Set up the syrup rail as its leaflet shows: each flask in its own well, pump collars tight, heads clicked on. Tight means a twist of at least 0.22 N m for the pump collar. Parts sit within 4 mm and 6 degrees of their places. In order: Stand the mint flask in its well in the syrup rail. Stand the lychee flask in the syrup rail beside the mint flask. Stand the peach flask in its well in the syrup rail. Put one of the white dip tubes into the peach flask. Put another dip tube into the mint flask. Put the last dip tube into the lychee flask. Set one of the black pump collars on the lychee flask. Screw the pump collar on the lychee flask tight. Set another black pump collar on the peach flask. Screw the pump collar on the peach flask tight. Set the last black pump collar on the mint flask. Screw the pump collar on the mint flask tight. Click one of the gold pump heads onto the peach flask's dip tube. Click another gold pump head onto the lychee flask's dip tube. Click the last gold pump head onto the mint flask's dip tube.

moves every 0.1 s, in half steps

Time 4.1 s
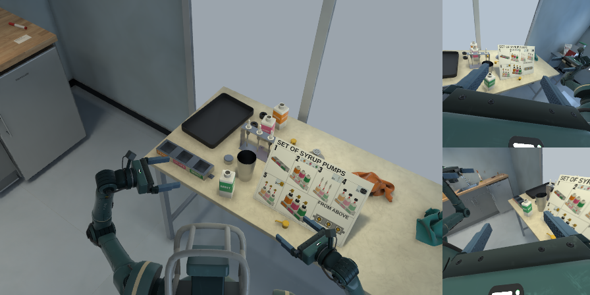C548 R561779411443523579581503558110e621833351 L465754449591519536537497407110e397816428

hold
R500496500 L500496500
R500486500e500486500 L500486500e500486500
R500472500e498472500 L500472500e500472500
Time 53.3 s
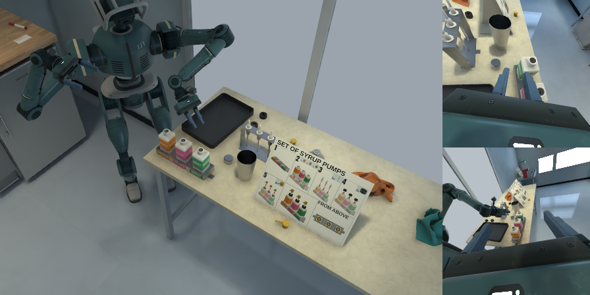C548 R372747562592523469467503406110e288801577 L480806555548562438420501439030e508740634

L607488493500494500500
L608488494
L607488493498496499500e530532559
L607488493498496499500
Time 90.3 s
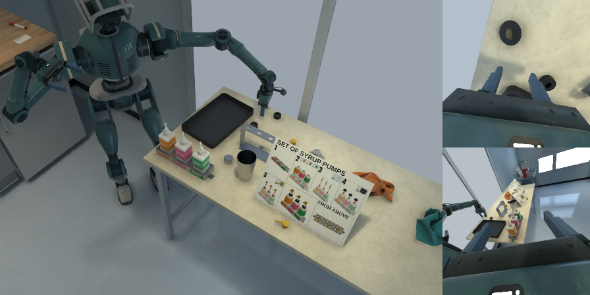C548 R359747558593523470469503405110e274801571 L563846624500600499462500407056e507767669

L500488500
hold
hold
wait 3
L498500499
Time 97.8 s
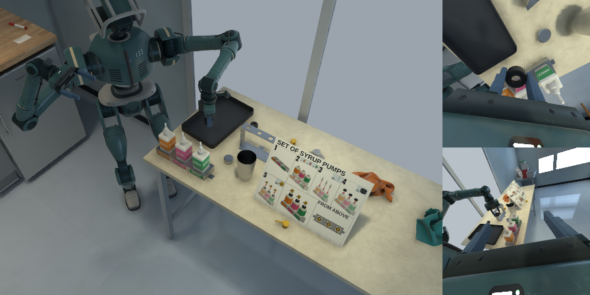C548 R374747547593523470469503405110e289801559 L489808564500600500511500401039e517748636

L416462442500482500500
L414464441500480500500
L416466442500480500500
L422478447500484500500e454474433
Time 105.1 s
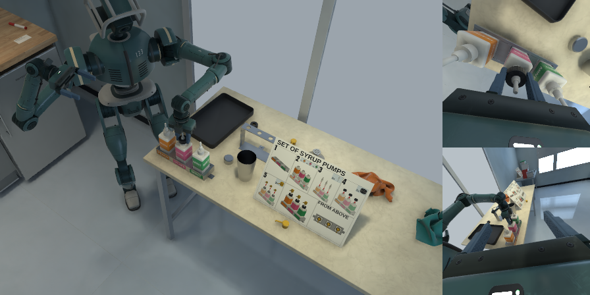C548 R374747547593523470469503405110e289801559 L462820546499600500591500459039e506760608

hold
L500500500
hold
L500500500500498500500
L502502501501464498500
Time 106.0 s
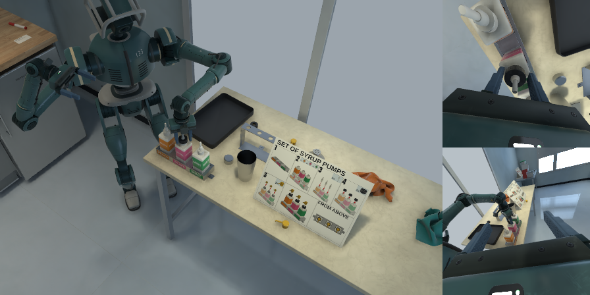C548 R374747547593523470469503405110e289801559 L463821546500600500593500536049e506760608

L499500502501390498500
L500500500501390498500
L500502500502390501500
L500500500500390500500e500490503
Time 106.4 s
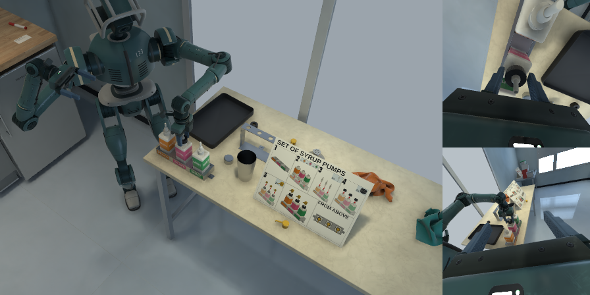C548 R374747547593523470469503405110e289801560 L463821547499600500538500593049e506759608

L500500500500390500500
L498498499500390500500
L500500500500390500500
L500500500501390498500
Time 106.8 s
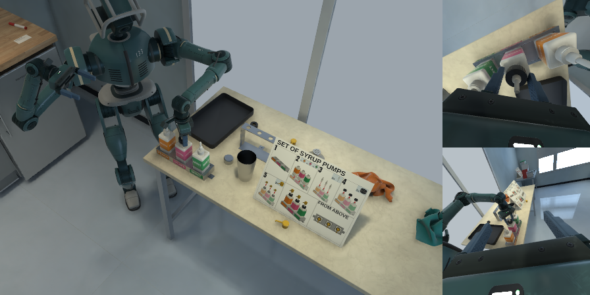C548 R374747547593523470469503405110e289801559 L462821546499600500468500595049e506757608

L500500500501390498500e497490498
L500500500500390500500
L500500500500390500500
L500500500500390500500
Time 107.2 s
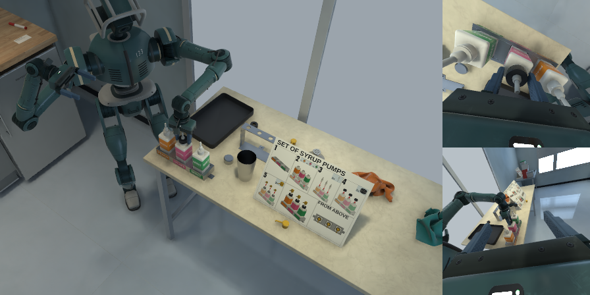C548 R374747547593523470469503405110e289801560 L463821547499600500405499533049e506756608

L501500498500390500500e499488502
L500500500500390500500
L500500500502390501500
L500500500502390501500
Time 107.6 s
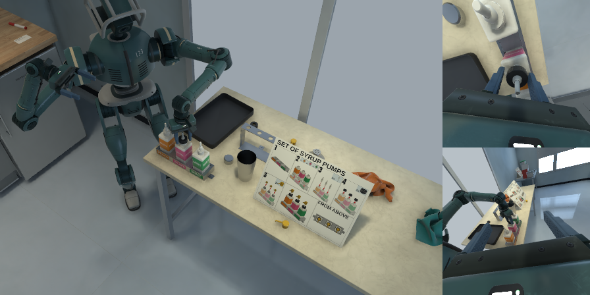C548 R374747547593523470469503405110e289801560 L463821546498600499411498454049e506754608

L501500498501390498500
L500500500501390498500e496484499
L500500500501390498500
L500498500500390500500
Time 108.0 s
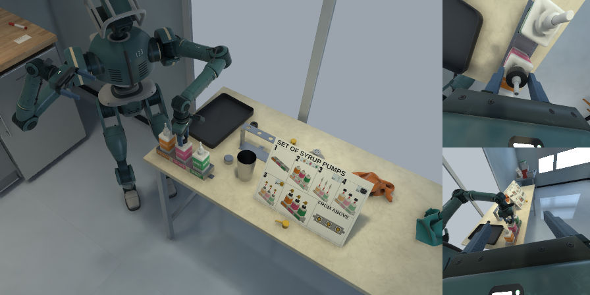C548 R374747547593523470469503405110e289801559 L463821546500600499472499404049e505751608

L500500500500388500500
L502500501502388501500
L500500500502392501500
L498500499501418498500e494484498
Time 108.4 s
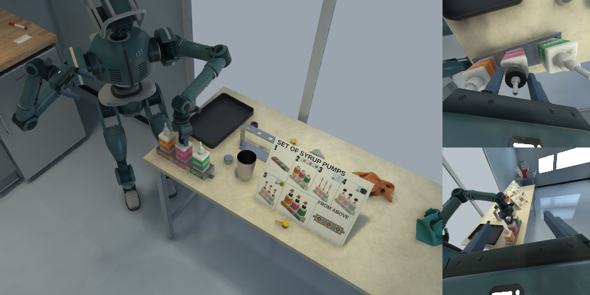C548 R374747547593523470469503405110e289801559 L463821546499600499549500413049e504750608

L496500499501450498500
L497500500501476498500
L500500500
hold
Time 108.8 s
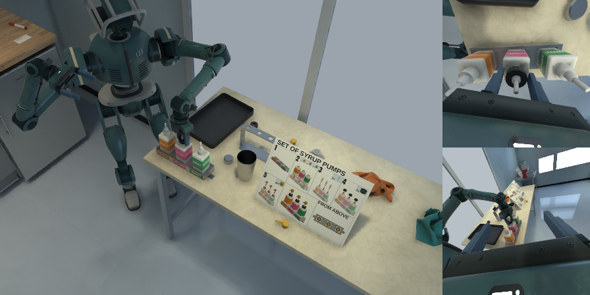C548 R374747547593523470469503405110e289801559 L462821546500600500562500422049e503748607

L500500500500502500484
hold
hold
hold
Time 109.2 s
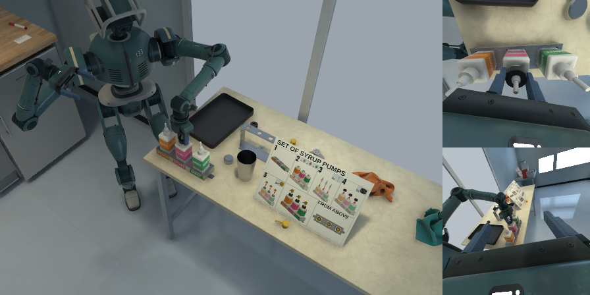C548 R374747547593523470469503405110e289801559 L462821546500600500562500421039e503748607

L500500500500502500500
L500500500500536500493
L500500500500582500504
L500500500500606500500
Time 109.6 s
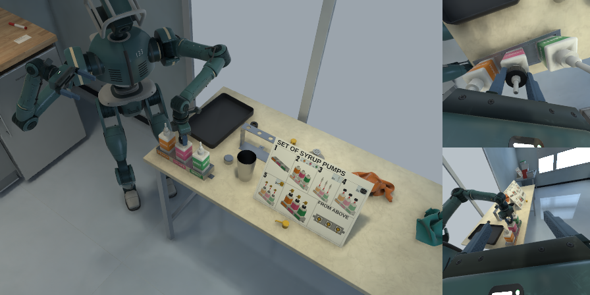C548 R374747547593523470469503405110e289801559 L462821546501600500537500407039e504749607

L500500500499612502500
L500500500499614502500
L497500500500614500500
L497500500500614500500e502504501
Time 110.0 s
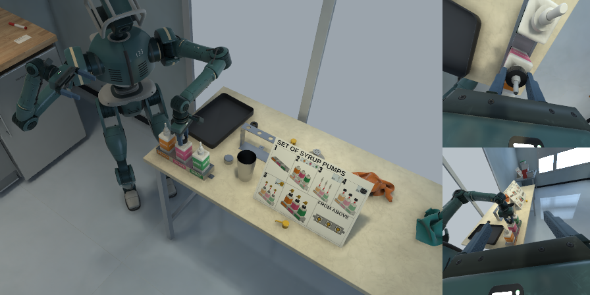C548 R374747547593523470469503405110e289801559 L462821546501600499447499415039e505752608

L500500500502612501500
L500500500502612501500
L500500500500612503500
L499500502500614503500
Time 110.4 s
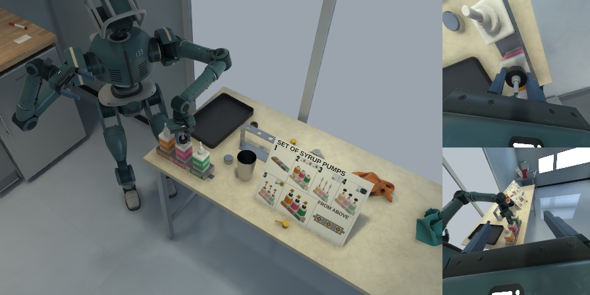C548 R374747546593523470469503405110e289801559 L462821546500600499404500472039e505754608

L499500502502614501500e502504501
L499500502500614500500
L499500502502612501500
L499502502502612501500
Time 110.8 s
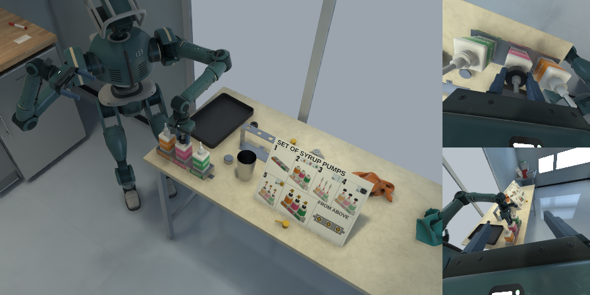C548 R374747547593523470469503405110e289801559 L462821546500600500414500552039e505756608

L498502499500614503500
L500500500500614503500e502504501
L499500502502612501500
L499500502502612501500
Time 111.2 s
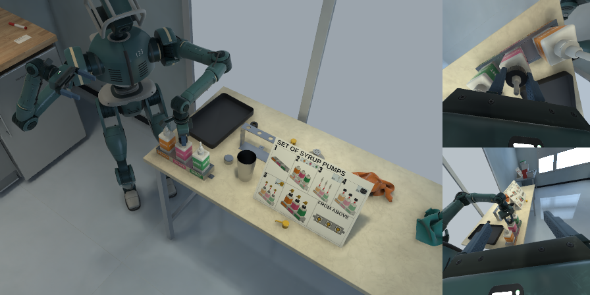C548 R374747547593523470469503405110e289801559 L462821546500600500491500600039e506757608

L499500502502614501500
L500500500502614501500
L500500500502614501500e500500500
L500500500502612501500
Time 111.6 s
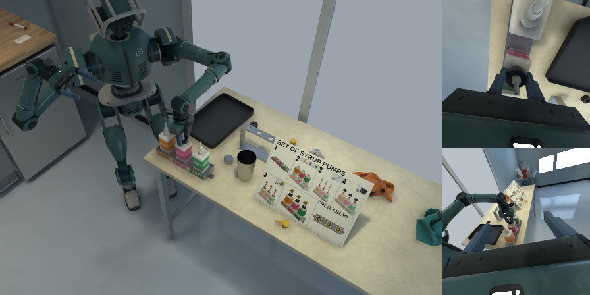C548 R374747547593523470469503405110e289801559 L462821546500600500568500574039e506759607

L499502502502612501500
L500502500500614500500
L502500501500614500500
L502500501502614501500
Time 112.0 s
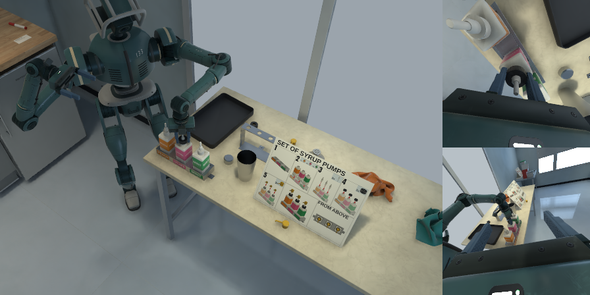C548 R374747547593523470469503405110e289801560 L462821546500600500600500499039e506760608

L500500500502610501500e500500500
L500500500500574500500
L499500502501532498500
hold
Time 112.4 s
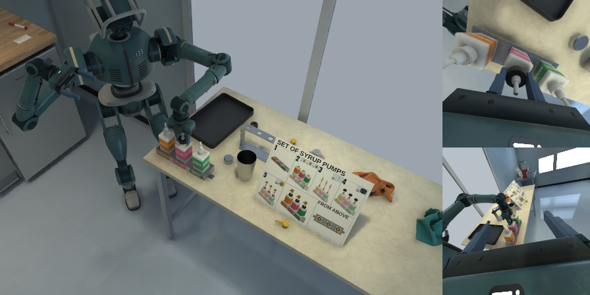C548 R374747547593523470469503405110e289801560 L462821546500600500590499457039e506760607

L500500500500500500500
hold
L500500500500500500510
hold
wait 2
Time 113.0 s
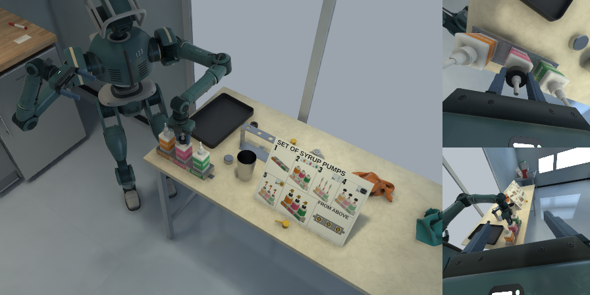C548 R374747547593523470469503405110e289801560 L462821546501600500590499456045e506760607

hold
hold
L500500500500496500500
L500500500500462500500
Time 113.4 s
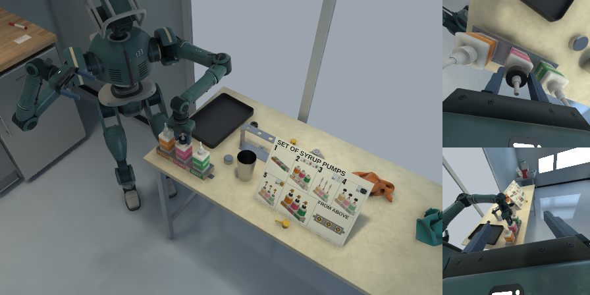C548 R374747547593523470469503405110e289801560 L462821546501600500592499460049e506760607

L500500500500420500500
L500500500498396499500
L500500500498392499500
L500500500500390500500e497488498
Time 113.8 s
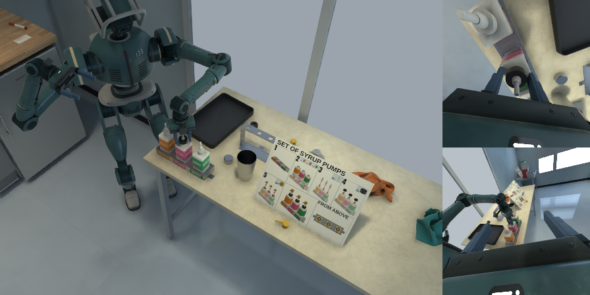C548 R374747547593523470469503405110e289801560 L462821547501600500594499533049e506760607

L500500500500390500500
L500500500498390499500
L500500500498390499500
L500500500500388500500
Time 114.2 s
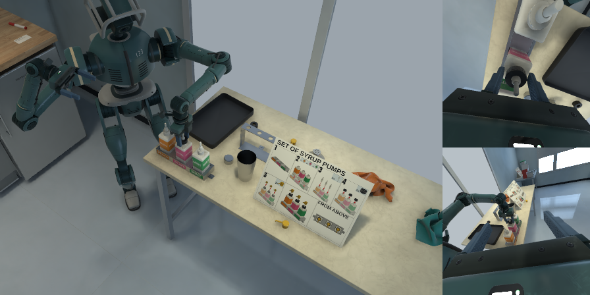C548 R374747547593523470469503405110e289801559 L462821546501600500540500591049e506758607

L500500500500388500500
L500500500498390499500
L500500500498390499500e497490498
L500500500498390499500
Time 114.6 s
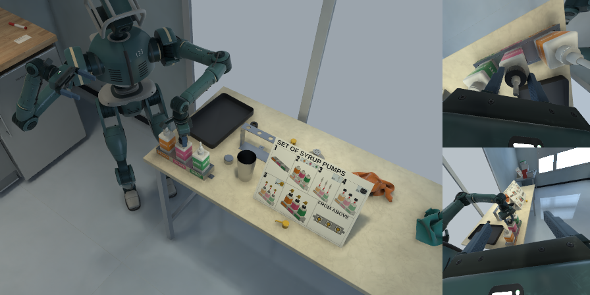C548 R374747547593523470469503405110e289801559 L462821546501600500461500592049e505757607

L500498500498390499500
L500500500500390500500
L500500500500390500500
L500500500500390500500e497490498
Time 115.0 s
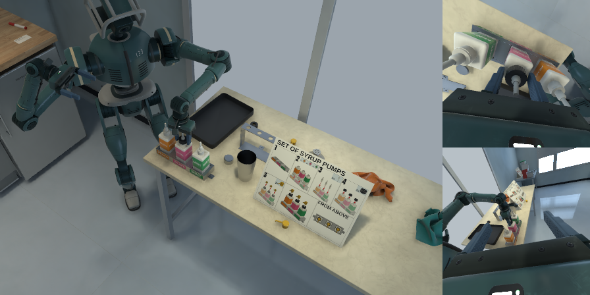C548 R374747547593523470469503405110e289801559 L462821546501600500406500535049e505757607

L500500500498390499500
L500500500498388499500
L500502500500388500500
L500500500500390500500e497486500
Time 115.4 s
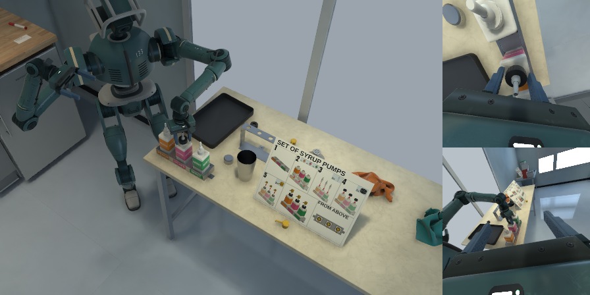C548 R374747547593523470469503405110e289801560 L462821546500600500411500455049e505755607

L500500500498390499500
L500498500500390497500
L500500500500390500500
L500500500500390500500
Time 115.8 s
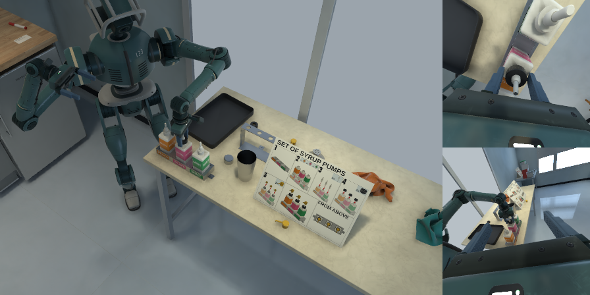C548 R374747547593523470469503405110e289801559 L462821546500600500461500408049e504752607

L502500501500390500500
L500500500498388499500
L500500500498390499500
L498500499500418500500e496486499
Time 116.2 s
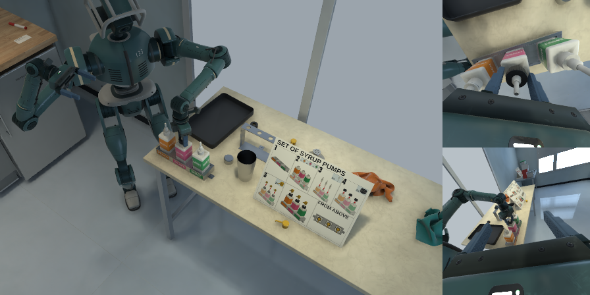C548 R374747547593523470469503405110e289801559 L462821546501600500541499409049e504751607

L500500500502450501500
L500500500500476500500
hold
hold
